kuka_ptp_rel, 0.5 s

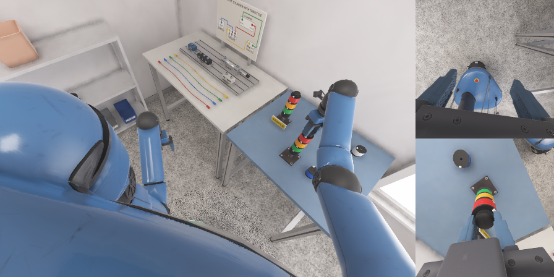R joints -8 51 52 0 -103 144, 696 -125 232, 0 0 -100, -70 71 0, 32. L joints 38 -2 117 0 -113 -170, 342 422 131, 3 1 -100, 74 -67 1, 94. Torso joints 804. Base. Camera 92 35 866, 47 27 -84, 49 -87 0

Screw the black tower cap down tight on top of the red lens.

R: PTP_REL {A1 -0.06, A2 0.47, A3 -0.97, A4 -0.08, A5 0.15, A6 21.50}
R: GRIP(47.4)
L: PTP_REL {A1 0.01, A2 0.06, A3 -0.11, A4 0.00, A5 0.02, A6 -0.01}
